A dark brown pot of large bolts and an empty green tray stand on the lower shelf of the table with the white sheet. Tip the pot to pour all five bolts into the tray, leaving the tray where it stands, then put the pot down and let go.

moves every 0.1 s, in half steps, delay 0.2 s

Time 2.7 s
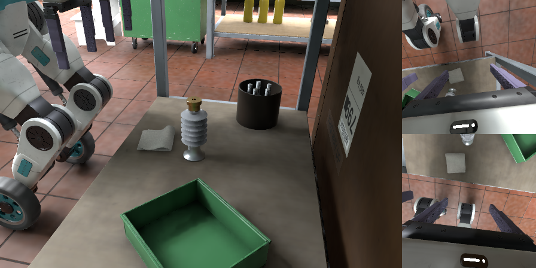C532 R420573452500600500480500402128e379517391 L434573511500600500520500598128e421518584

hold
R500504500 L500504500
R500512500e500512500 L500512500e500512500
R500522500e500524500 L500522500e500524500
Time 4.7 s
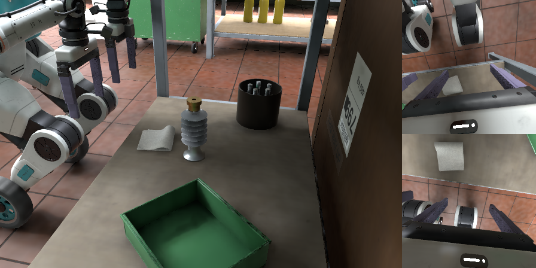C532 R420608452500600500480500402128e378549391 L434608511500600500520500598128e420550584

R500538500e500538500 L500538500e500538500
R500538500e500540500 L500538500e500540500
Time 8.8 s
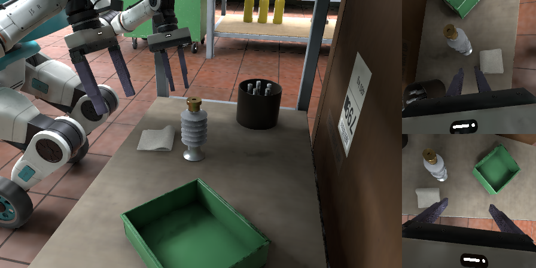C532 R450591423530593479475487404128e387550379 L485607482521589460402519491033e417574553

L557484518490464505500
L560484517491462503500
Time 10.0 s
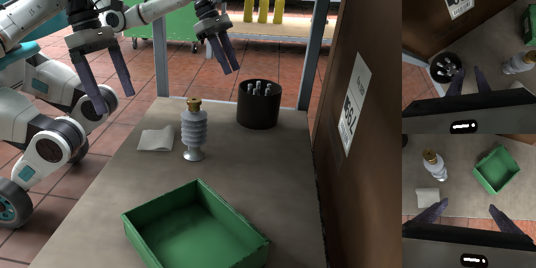C532 R450591423530593479475487404128e387550379 L527597495542584467438500422033e430564537

hold
hold
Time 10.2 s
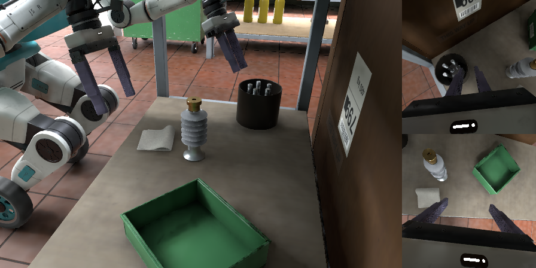C532 R450591423530593479475487404128e387550379 L532596497543584467440499420033e433561537

hold
R500510500e501504496 L502510501e500510500
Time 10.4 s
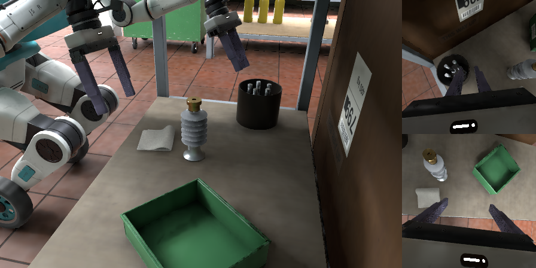C532 R450591423530593479475487404128e387550379 L533595497544584467441500419033e434561537

R500526500e501520496 L502526501e500526500
R500542500e498538499 L500542500e499540502
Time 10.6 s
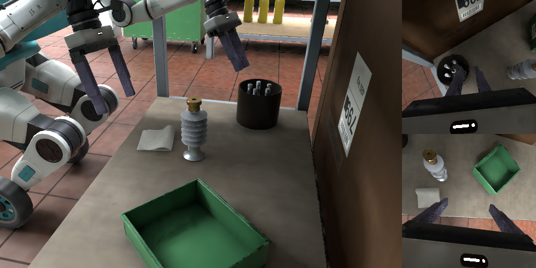C532 R450591423530593479475487404128e387550379 L533596497544584468441500419033e434561537

R500548500e496544501 L500548500e497544501
R500548500e496542499 L500548500e498544499
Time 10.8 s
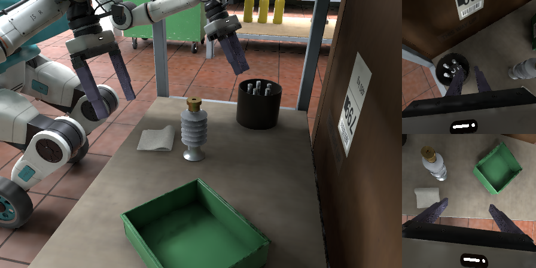C532 R450595423530593479475487404128e387552379 L533599497544584468441500419033e434563537

R500542500e500540500 L500540500e498542499
R501526498e504536499 L500526500e502538501
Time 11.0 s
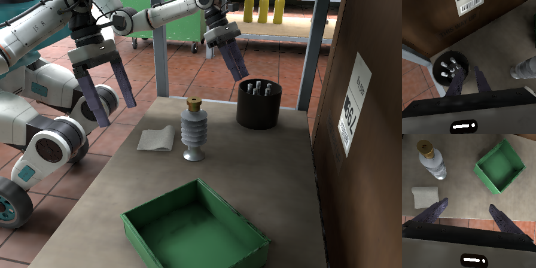C532 R450600423530593479475487404128e386557379 L533605497544584468441500419033e434568537

R502510501 L500510500
hold
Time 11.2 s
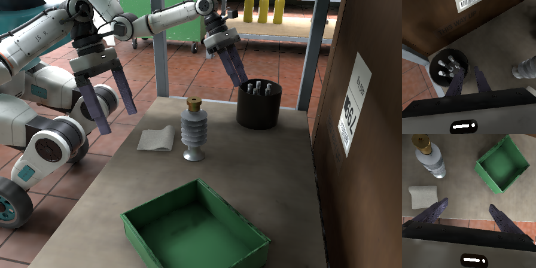C532 R450605423530593479475487404128e386561379 L533609497544584468441500419033e434573537

hold
R498502499
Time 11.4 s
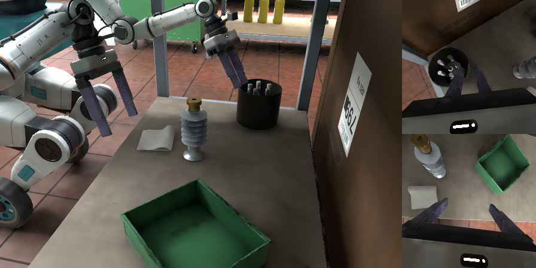C532 R450605423530593479475487404128e387564379 L533610497544584468441500419033e434576537

hold
L502504501502502501500
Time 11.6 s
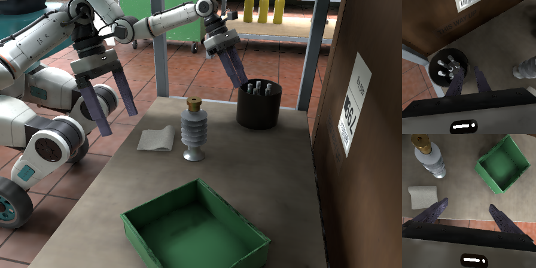C532 R450605423530593479475487404128e387563379 L533610497544584468441500420033e434575537

L504514501503506503500
L508526500505508506500
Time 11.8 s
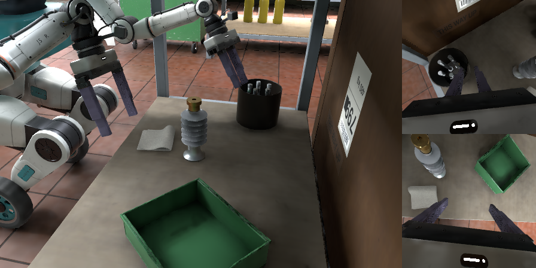C532 R450605423530593479475487404128e387563379 L533610497544584468441500420033e434575537

L516544495505506506500
L523556486503504503489
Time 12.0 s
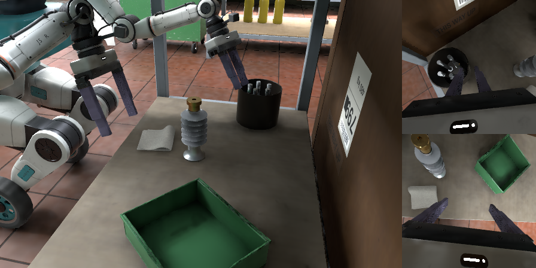C532 R450605423530593479475487404128e387563379 L534612497541585468438500421033e435574537

L524558482501502503500
L524554482502500501485
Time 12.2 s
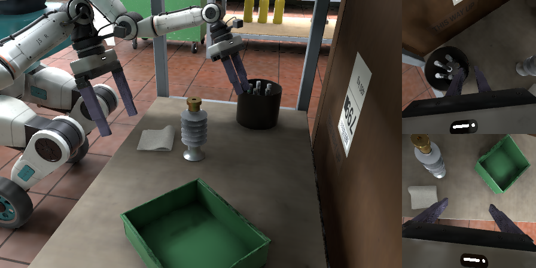C532 R450605423530593479475487404128e387563379 L536617497539587468437500423033e437572537

L522548482
L518542483
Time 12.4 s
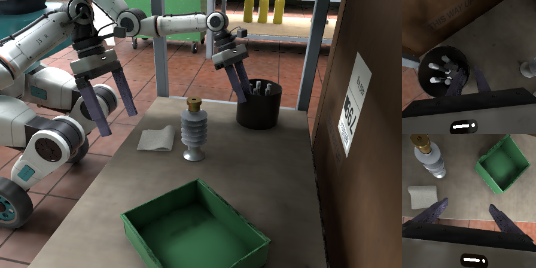C532 R450605423530593479475487404128e387563379 L539625494538587469436500423018e441567536

L514532488
L509520492
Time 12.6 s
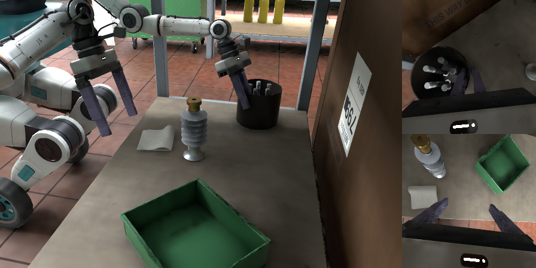C532 R450605423530593479475487404128e387563379 L541629493538587469436500423018e443565535

L506508495
hold
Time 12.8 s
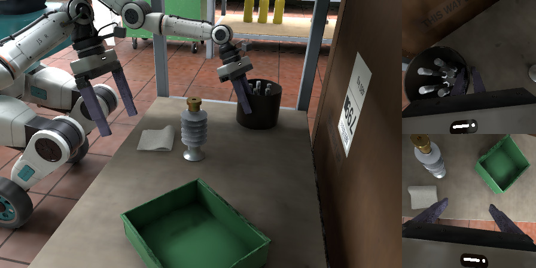C532 R450605423530593479475487404128e387563379 L542632492538587469436500423018e445561534

hold
L500500500500500500482
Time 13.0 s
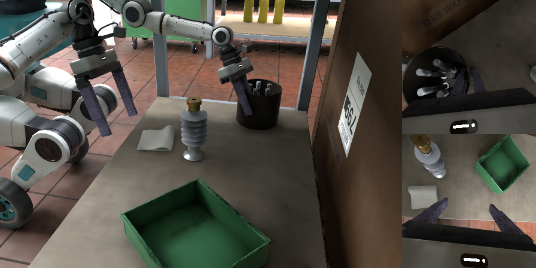C532 R450605423530593479475487404128e387563379 L542632491538587469436501423018e446560534

hold
hold
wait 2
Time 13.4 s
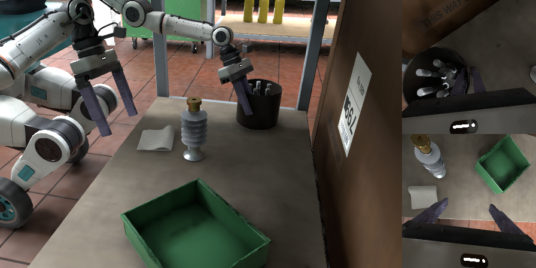C532 R450605423530593479475487404128e387563379 L542632491538587469436500423018e446560534

hold
hold
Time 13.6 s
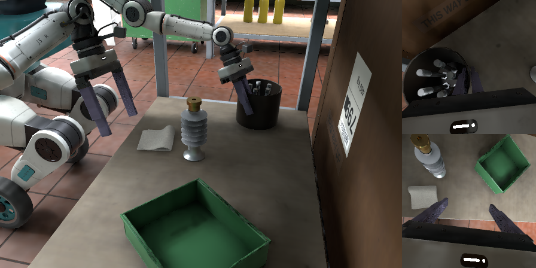C532 R450605423530593479475487404128e387563379 L543632491538587469437500423011e446560534

hold
L498492499
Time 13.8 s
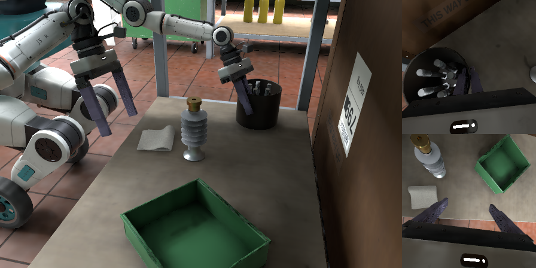C532 R450605423530593479475487404128e387563379 L543632491538587469437500423011e446560534

L498482499
L501464498
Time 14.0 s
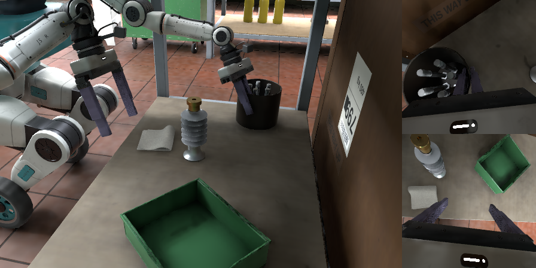C532 R450605423530593479475487404128e387563379 L543632491538587469437500423011e446560534

L506446500
L512442502
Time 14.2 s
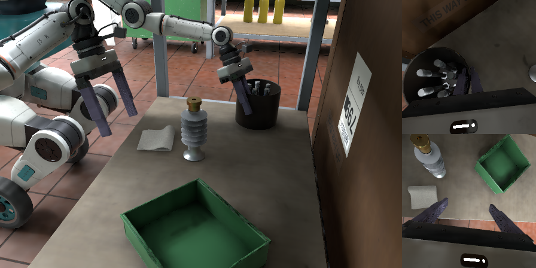C532 R450605423530593479475487404128e387564379 L542632491537587469436500423011e445562534

L507444504504500493500
L503460503
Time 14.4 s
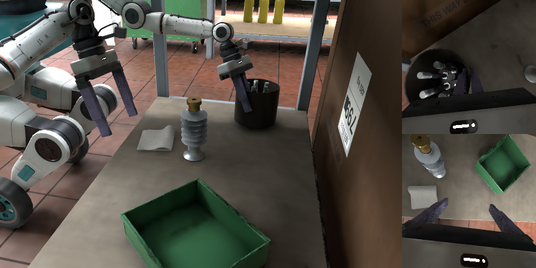C532 R450605423530593479475487404128e387564379 L541628491536587467436497423011e445561534

hold
hold
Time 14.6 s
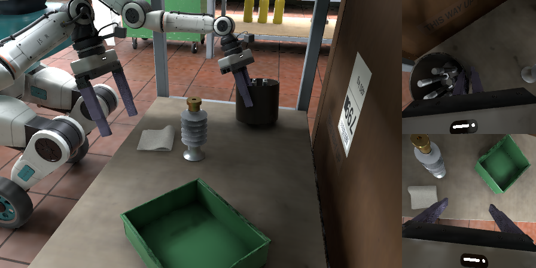C532 R450605423530593479475487404128e387563379 L542624491536587467436497423012e445562534

hold
R495498494503496503492 L499486502508502496500
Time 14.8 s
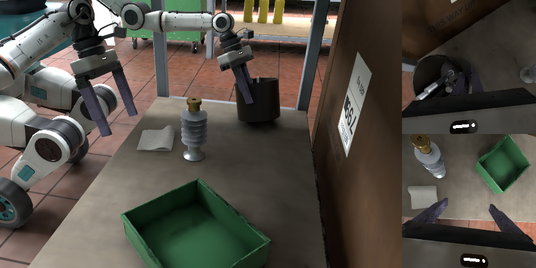C532 R450605423530593479475487404128e387563379 L542622491537587467437498423012e444563534

R492496487507492504475 L493480502509502499500
R488494479510488507500 L477472506516504501500
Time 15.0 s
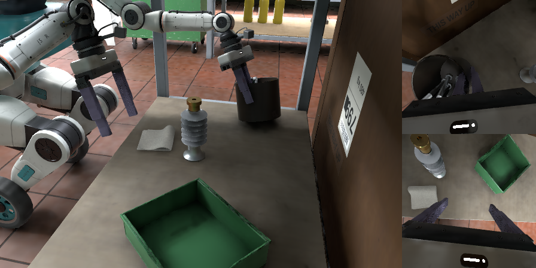C532 R450605423530593479475487404128e387563379 L542622491537587467436497423012e444562534

R482492476514484509467 L460468508524508503500
R480490471515482511500 L439470508527512506500
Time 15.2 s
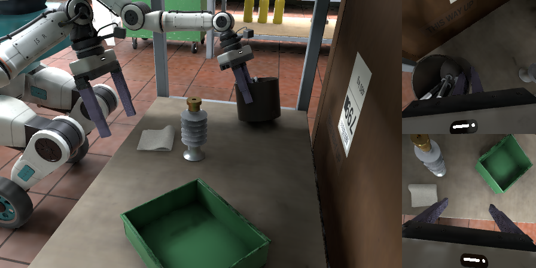C532 R449605422529594482478489403118e385562377 L541621491536587467436497423011e444563534

R478490470517482512482 L422470507527516506500e473530498
R480490471517482512500 L410476508525518506500
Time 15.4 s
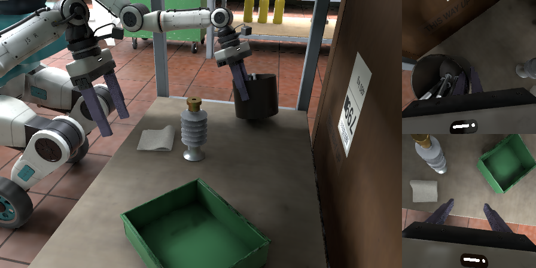C532 R448604419526596489484493402085e380559373 L536619492532590471434500425010e443564533

R480488469515482511483 L402480505522520505500
R478490470515482511500 L399486500516522501500
